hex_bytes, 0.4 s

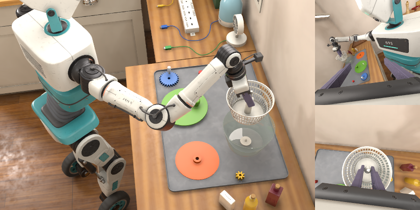R 267 1161 899, 37 93 2, 5 0 -100, 25. L -267 1000 1381, 22 44 -87, -94 34 -6, 128. Base. Camera 2299, -5 79 61, 100 6 0

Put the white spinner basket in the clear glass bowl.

6B79C6B7B7A07FC928FFF800800800800800800000800800800
